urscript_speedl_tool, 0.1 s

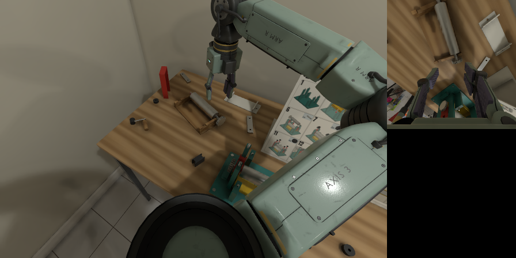R 85 366 443, 0 100 -1, 95 0 30, 57. Base. Head 2 52. Camera 1340, 0 79 62, 100 0 0

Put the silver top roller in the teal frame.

speedl(in_tool([0.193, -0.004, 0.125, -0.02, 0.03, -0.72]), a=5)
rq_move(135)
set_base([0.000, 0.000, 0.00])
set_head([0.00, 0.00])
